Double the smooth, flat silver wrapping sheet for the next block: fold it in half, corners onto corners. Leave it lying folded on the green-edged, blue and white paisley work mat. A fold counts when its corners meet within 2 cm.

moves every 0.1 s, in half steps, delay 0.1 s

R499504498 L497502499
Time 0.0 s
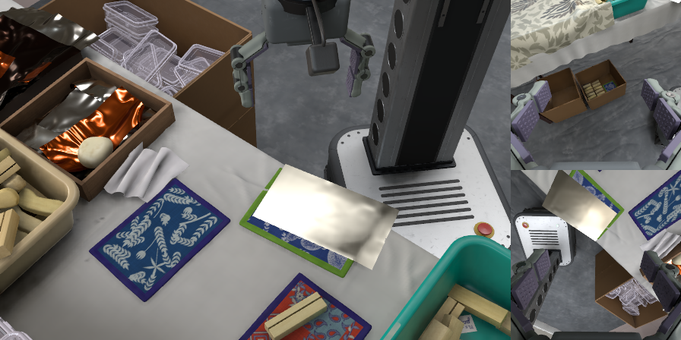C553 R510615360500600500401500490106e472515418 L689634348424544452452512587106e698577442

hold
R496506498500502500500
R493510497497506499500e493532522 L500502500
R488514496496510501500e491556537
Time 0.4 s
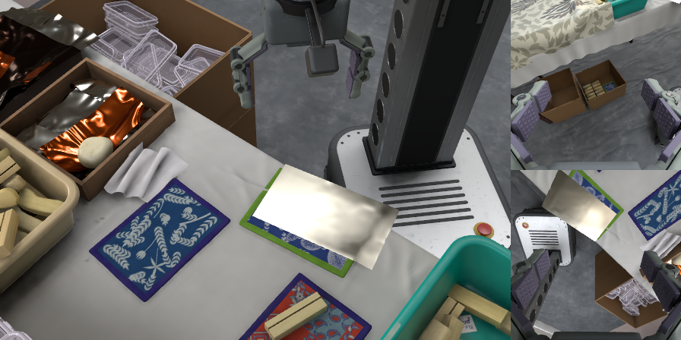C553 R510615360500600500400500490106e472514417 L689634348424544452452512587106e698577441

R485522496496514501500e491576552
R482528495494520502500e498586550
R485536496494524502500e505600554
R489542495494528502500e516614559
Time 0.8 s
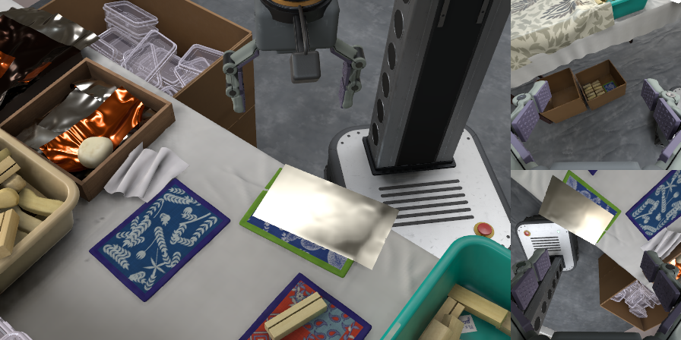C553 R507618360499600497400499499106e471524423 L689634348424544452452512587106e698577441

R496548498494532502500e526626557
R504554499496534501500
R514558503497536499500
R525558505500536500500
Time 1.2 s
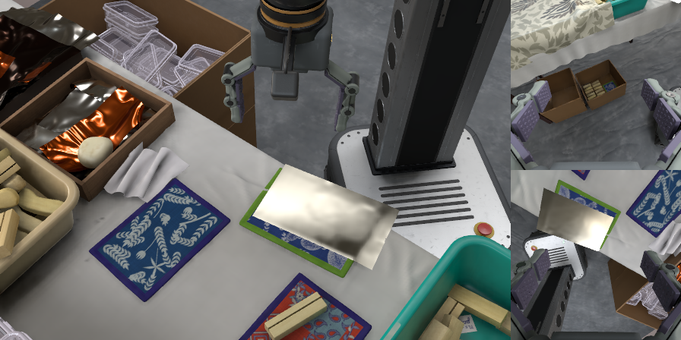C553 R507625359499600495401499516106e475544432 L689634348424544452452512587106e698577441

R535556505502536499500
R545550506503534498500
R549544505505530497500
R551538504506526498500
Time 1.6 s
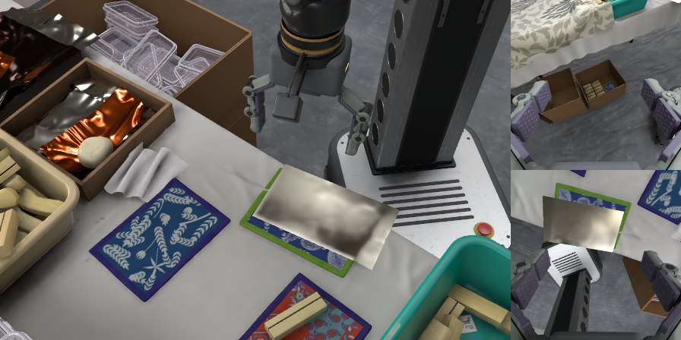C553 R513634360499600496407500536106e486565438 L689634348424544452452512587106e698577441

R547530505506522498500
R538524503506516498500
R527516504503510498500
hold
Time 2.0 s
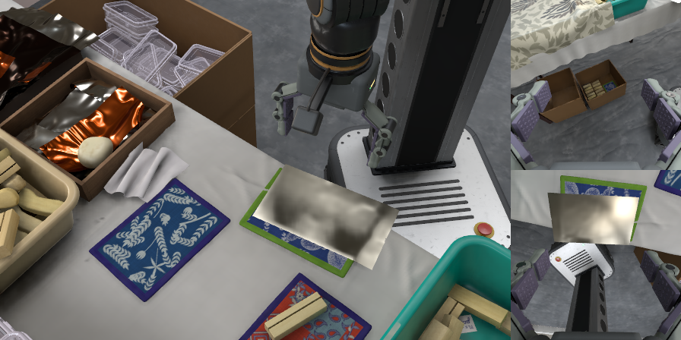C553 R520638361499600500411500547106e498577440 L689634348424544452452512587106e698577441

hold
hold
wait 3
R499504498
R498506497
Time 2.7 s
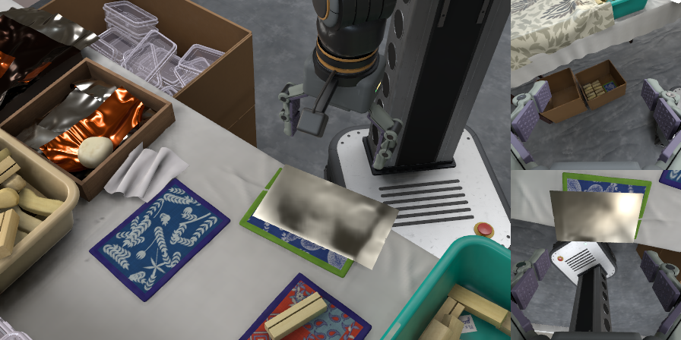C553 R522639362500600500412500548106e501579440 L689634348424544452452512587106e698577441

hold
R497504499
hold
hold
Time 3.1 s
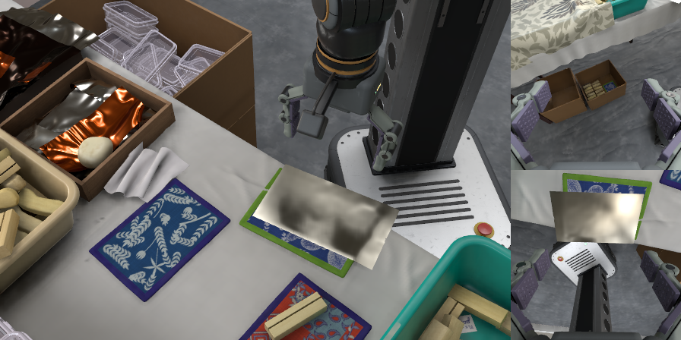C553 R521639361500600500412500548106e501579440 L689634348424544452452512587106e698577441

hold
R499522498500500500480
R499542498500500500461
R499558498
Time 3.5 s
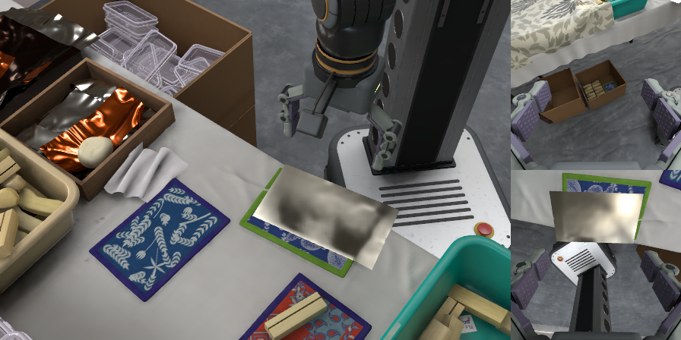C553 R521639361500600500412500548106e501579440 L689634348424544452452512587106e698577441

R498564501500502500460
R498564501500500500460
R498564501500500500460
R498564501500500500461
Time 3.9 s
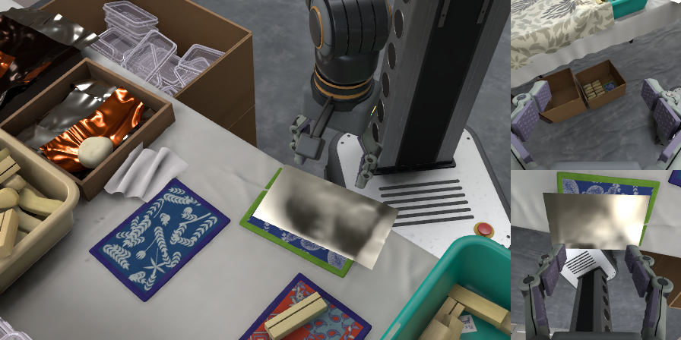C553 R521649361500600500412500548066e507583440 L689634348424544452452512587106e698577441

R499560498
R499544498
hold
hold
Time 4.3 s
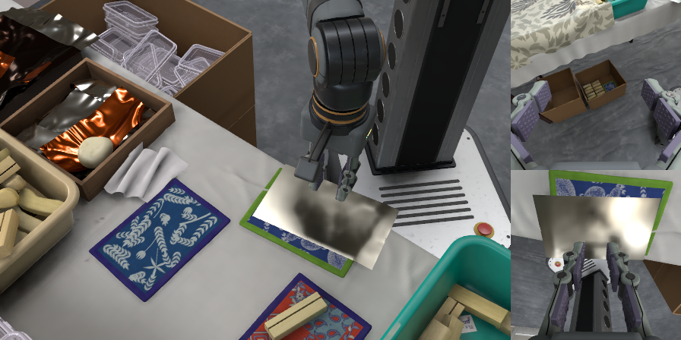C553 R521658361500600500412500548027e512586440 L689634348424544452452512587106e698577441

R498504501
hold
hold
R499526498
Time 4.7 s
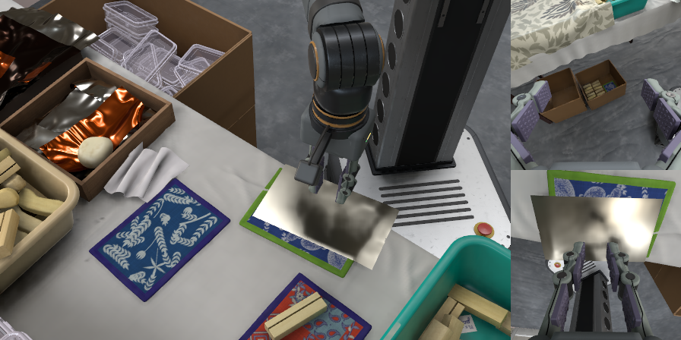C553 R521659361500600500412500548027e513586440 L689634348424544452452512587106e698577441

R499548496
R499560496
R499554496
R498542497
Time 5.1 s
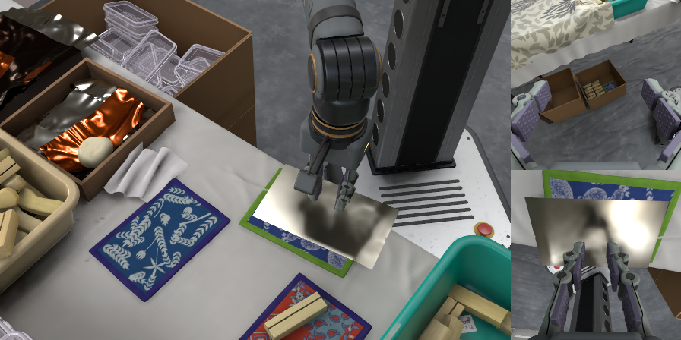C553 R521664361500600500412500548027e515587439 L689634348424544452452512587106e698577441

R497532499
R499526498
R499522498
R497516499
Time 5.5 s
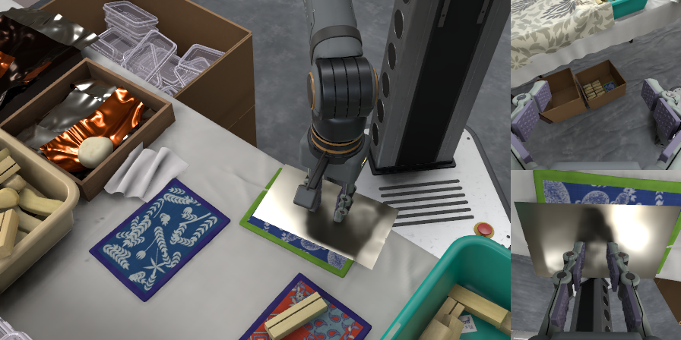C553 R521670361500600500412500548027e518588437 L689634348424544452452512587106e698577441

R498510501
hold
hold
R498510501500500500494
hold
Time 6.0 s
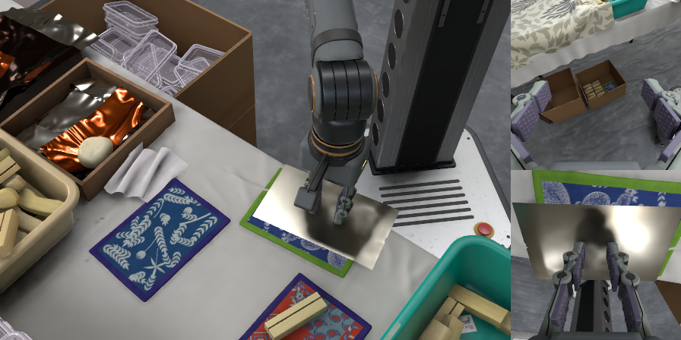C553 R522671361500600500412500548027e519588437 L689634348424544452452512587106e698577441

hold
hold
R497510499500500500495
hold
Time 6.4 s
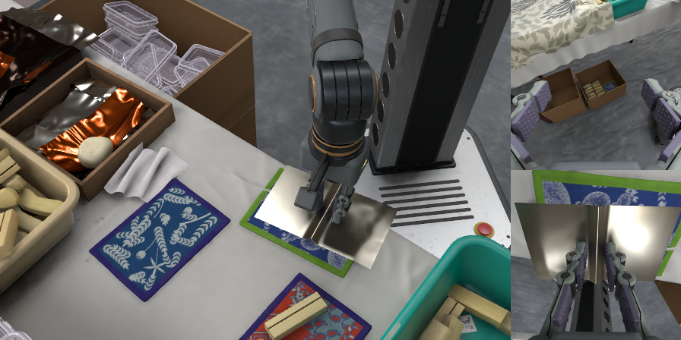C553 R522671361500600500412500548021e519588437 L689634348424544452452512587106e698577441

R498510501500500500497
hold
R498510501502500499497
hold
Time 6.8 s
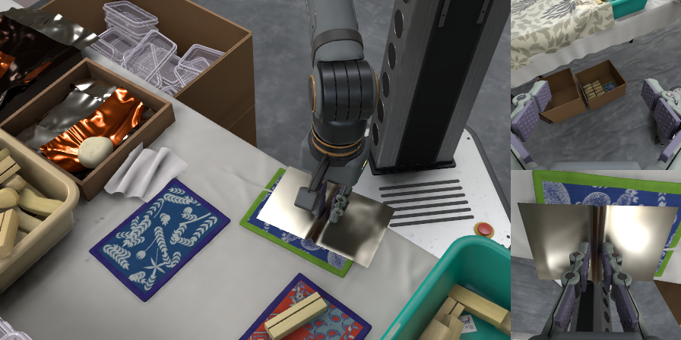C553 R522671360500600500412500548014e519588437 L689634348424544452452512587106e698577441

hold
R498510501500500500497
hold
hold
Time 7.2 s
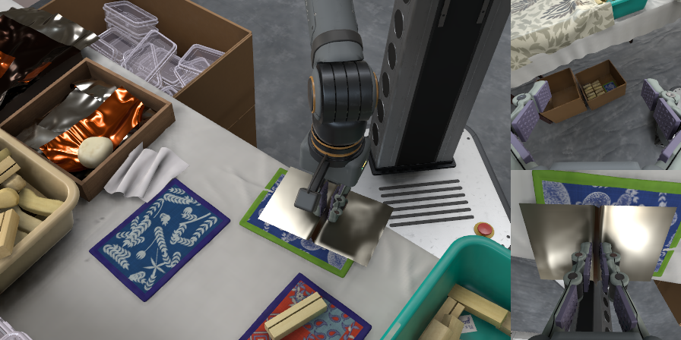C553 R522671360500600500412500548006e519589437 L689634348424544452452512587106e698577441

hold
hold
R497510502500500500497
hold
R498508501500500500505
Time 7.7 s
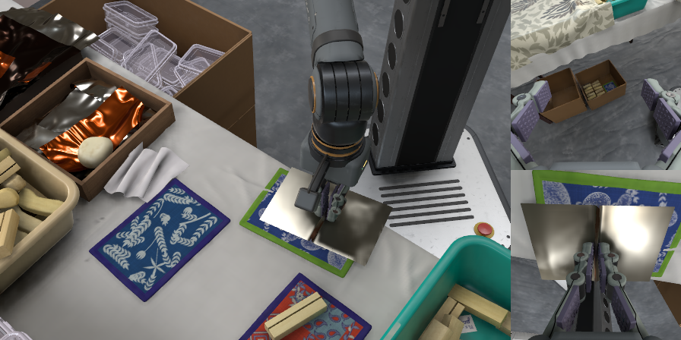C553 R522671361500600500412500548002e519589437 L689634348424544452452512587106e698577441

hold
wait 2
R498510501
hold
R498510501502500499495
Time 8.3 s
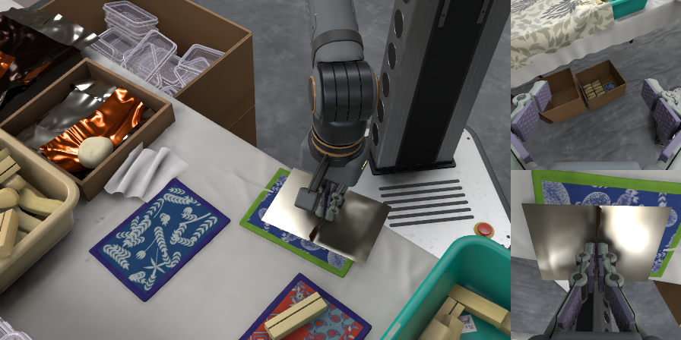C553 R522671361500600500412500548002e519589437 L689634348424544452452512587106e698577441

hold
hold
hold
hold
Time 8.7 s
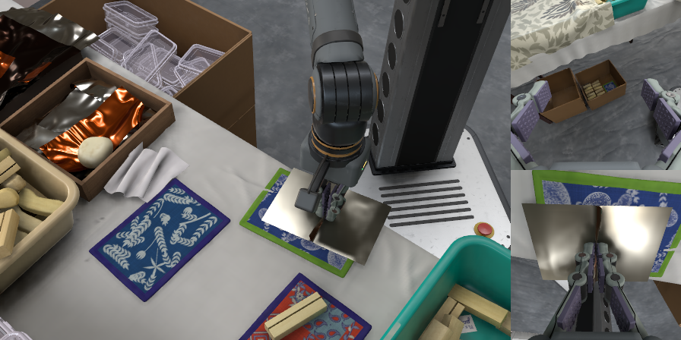C553 R522671361500600500412500548001e519589437 L689634348424544452452512587106e698577441

hold
hold
hold
hold
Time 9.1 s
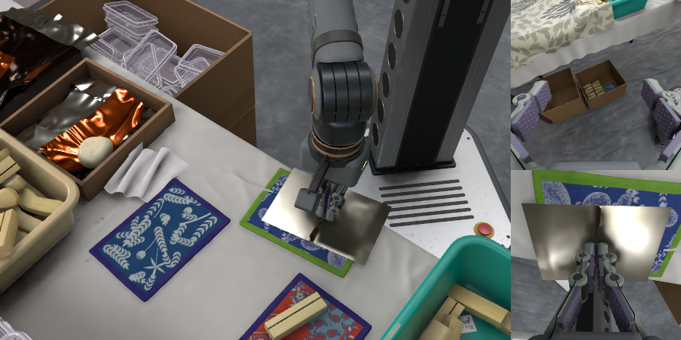C553 R522671360500600500412500548001e519589437 L689634348424544452452512587106e698577441

hold
R497496502
R497480502
R497460499
R499442498
R500434500
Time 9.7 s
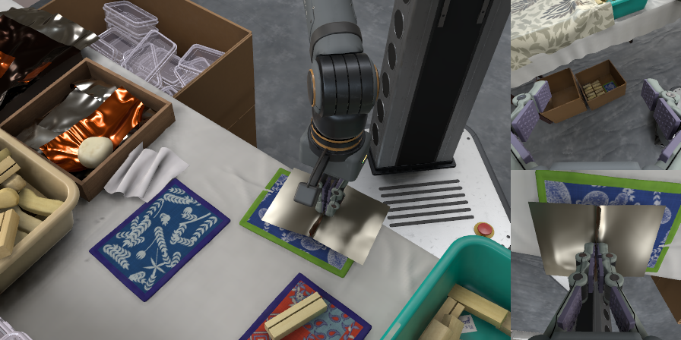C553 R521667361500600500412500548001e517588438 L689634348424544452452512587106e698577441

R498432501
R497440499498502494500
R498450497495502489500
R499466496488502479500
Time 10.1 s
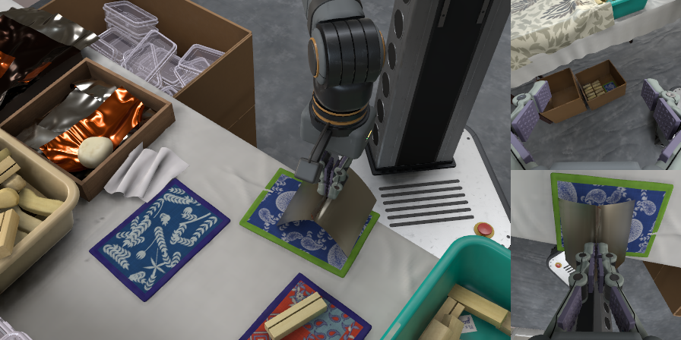C553 R521656361501600499412501548001e512586440 L689634348424544452452512587106e698577441

R500474493484502470500
R500482493480502463500
R499488491478502460500
R499492488476502458500
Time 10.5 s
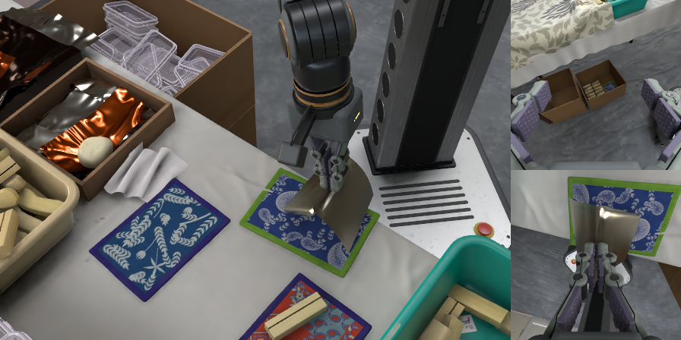C553 R522652360516598491414519548001e501579442 L689634348424544452452512587106e698577441

R499496488476502458500
R498500487476504458500
R498502487475504459500
R498506487475504459500
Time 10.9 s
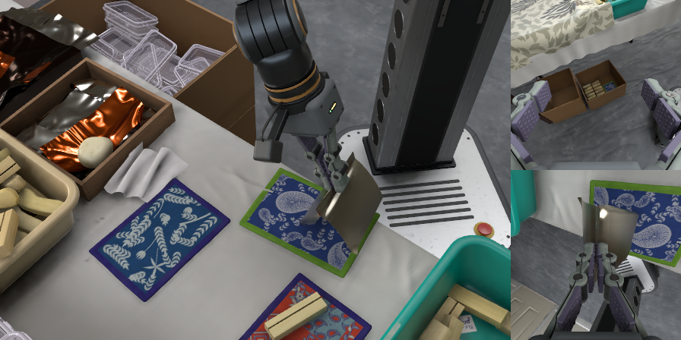C553 R522651358538590479422544545001e491570444 L689634348424544452452512587106e698577441

R498508487475504459500
R498508487476504461500
R498508487476504461500
R500506486474504462500
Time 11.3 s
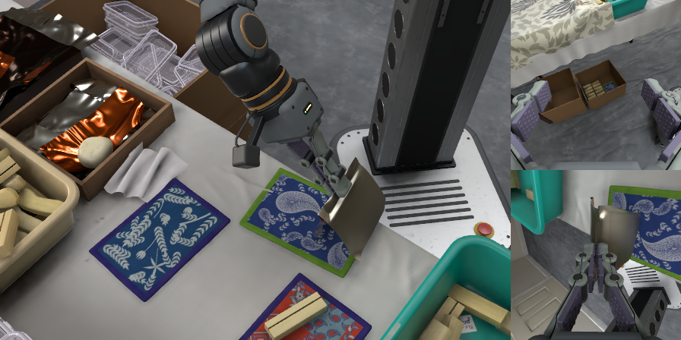C553 R522651356557575467435566539001e490569445 L689634348424544452452512587106e698577441

R500506486475504464500
R499504488482504473500
R498504494489502483500
hold
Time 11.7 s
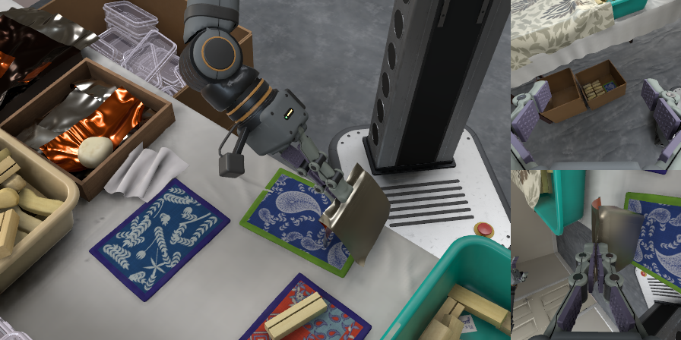C553 R522652354569559457450581531001e494572444 L689634348424544452452512587106e698577441

R500504500
R500504500500500500500
hold
hold
hold
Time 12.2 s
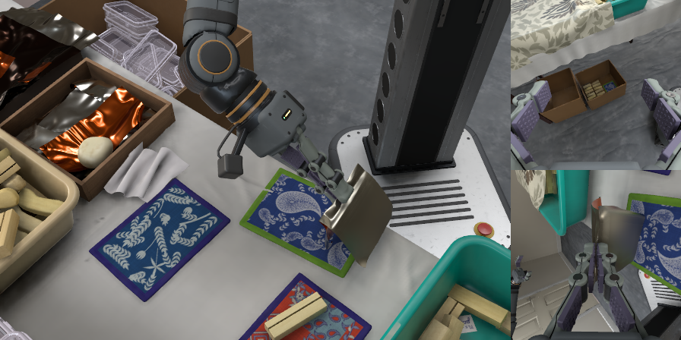C553 R523652354569557457451582530001e494573444 L689634348424544452452512587106e698577441

R487504506
R477506513
R469510519
R465512519
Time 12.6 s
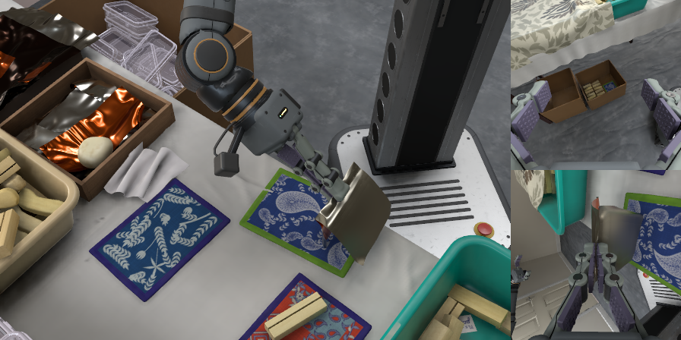C553 R521652355569557457451582530001e494573444 L689634348424544452452512587106e698577441

R463516520
R461520521
R461526524
R459532525
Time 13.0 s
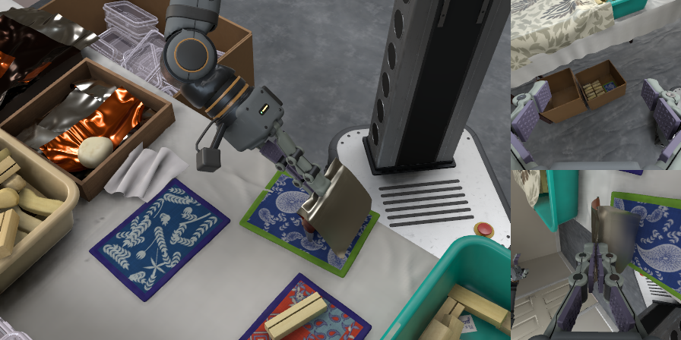C553 R515654359569557457451582530001e493571444 L689634348424544452452512587106e698577441

R459538525
R459544525
R460546522501500502500
R463548520
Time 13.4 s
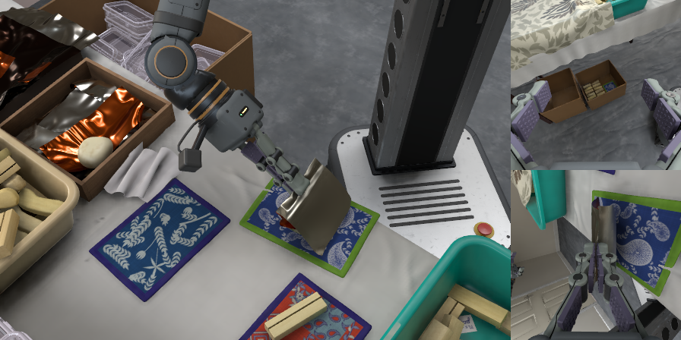C553 R508660363570557457451582530001e494573442 L689634348424544452452512587106e698577441

R469546519502500503500
R474544515503500505500
R477538513504500507500
R481534511504500507500
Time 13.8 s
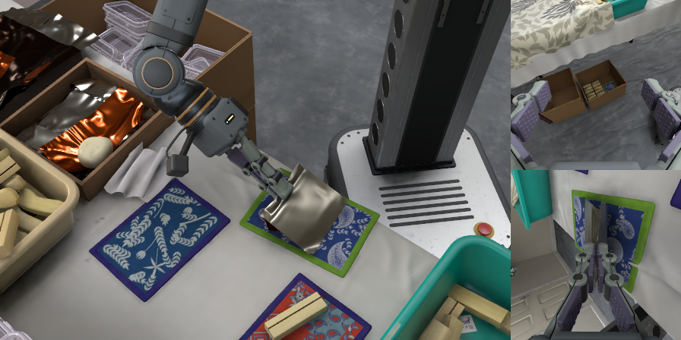C553 R504667366569559457450581531001e497576437 L689634348424544452452512587106e698577441

R486524507
R492514503502500503500
hold
hold
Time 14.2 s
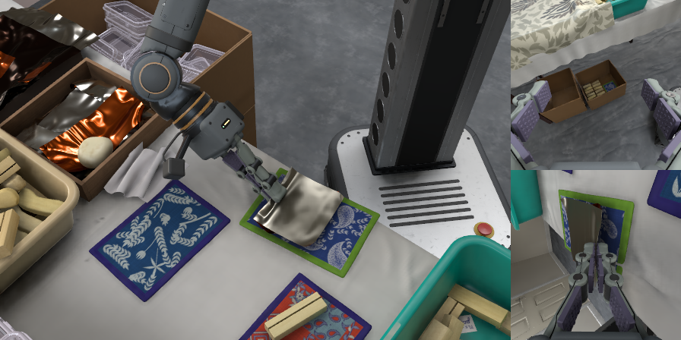C553 R502670367567561458448579532001e498577434 L689634348424544452452512587106e698577441

hold
R497500499500500500512
R499498498
R499496498
R497496499500500500509
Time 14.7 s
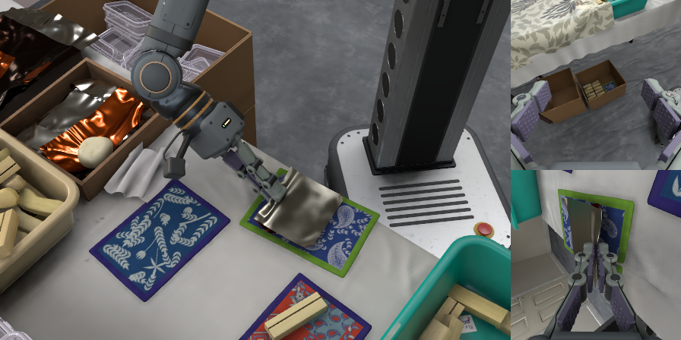C553 R502669367567562458448579532005e498577435 L689634348424544452452512587106e698577441

R489490505
R479484512500500500503
R475476517
R477470516501500502529
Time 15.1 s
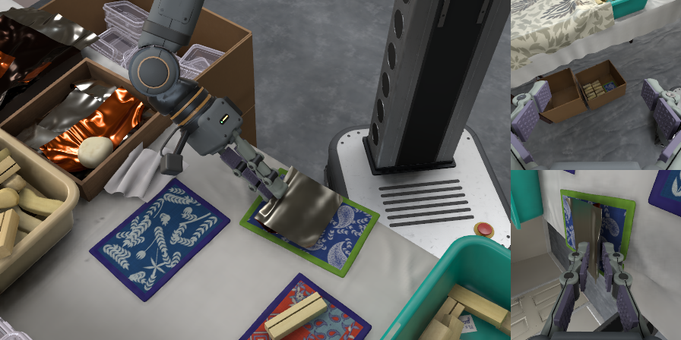C553 R500668368567562458447579532017e496575437 L689634348424544452452512587106e698577441

R485462517508500512500
R497454517515500522540
R512446514519500528540
R522440514520500530540
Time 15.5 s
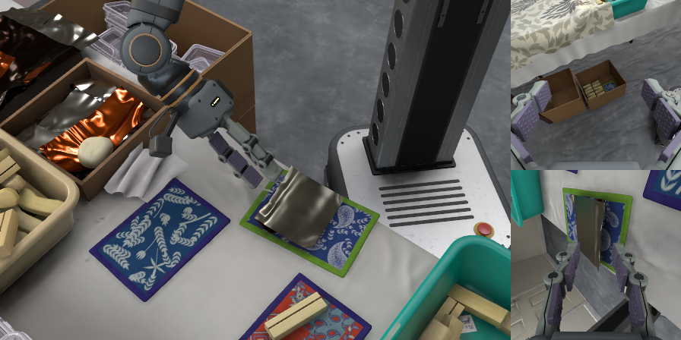C553 R497661371563567461443574535047e489568444 L689634348424544452452512587106e698577441

R528438513521500531540
R531442513520500530531
R527460508513498520500
R521480505
